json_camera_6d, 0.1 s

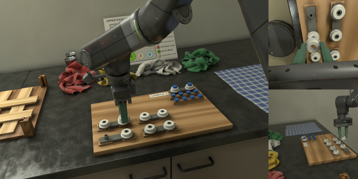R -34 82 706, 9 88 48, -20 -45 87, 32. Base. Camera 1375, -8 -88 -48
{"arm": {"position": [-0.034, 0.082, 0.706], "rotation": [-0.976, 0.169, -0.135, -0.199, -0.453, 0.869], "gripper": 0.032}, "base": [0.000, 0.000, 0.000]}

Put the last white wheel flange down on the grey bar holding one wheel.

{"arm": {"position": [-0.078, 0.090, 0.700], "rotation": [-0.977, 0.164, -0.138, -0.199, -0.454, 0.869], "gripper": 0.022}, "base": [0.000, 0.000, 0.000]}
